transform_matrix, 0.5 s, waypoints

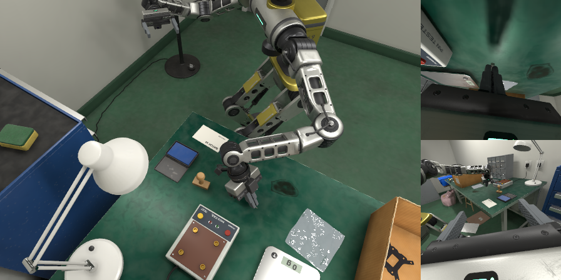R 484 -115 228, -15 98 -12, 98 16 10, 110. L 310 612 46, -28 47 -84, -85 -52 -1, 2. Camera 510 896 888, -12 -55 -83, -97 23 -1
right matrix: -0.115 0.982 -0.149 0.484 0.099 0.160 0.982 -0.115 0.988 0.098 -0.115 0.228; gripper: 0.110
left matrix: 0.444 -0.852 -0.279 0.310 -0.713 -0.524 0.466 0.612 -0.543 -0.008 -0.840 0.046; gripper: 0.002

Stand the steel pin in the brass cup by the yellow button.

right matrix: -0.115 0.982 -0.148 0.484 0.099 0.160 0.982 -0.115 0.988 0.099 -0.115 0.228
left matrix: 0.761 -0.641 0.098 0.353 -0.622 -0.679 0.390 0.623 -0.184 -0.357 -0.916 0.101; gripper: 0.000
